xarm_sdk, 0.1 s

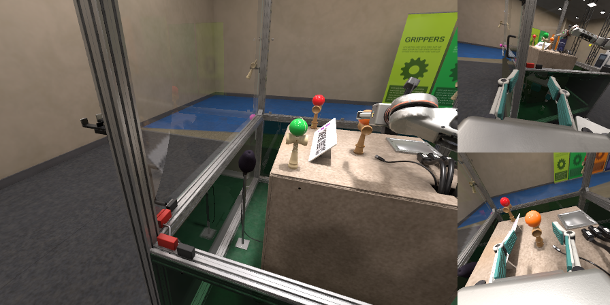R 624 -795 1110, 68 -68 -28, -71 -71 0, 90. L 509 243 904, 38 -93 0, -93 -38 0, 75. Camera 185 -39 1314, 82 -38 -43, -42 -91 0
right.set_servo_cartesian([624.1, -794.6, 1109.6, -179.7, -73.8, -45.2])
right.set_gripper_position(534)
left.set_servo_cartesian([509.2, 243.4, 903.9, -132.3, -89.7, -115.5])
left.set_gripper_position(440)

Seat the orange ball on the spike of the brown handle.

finish()
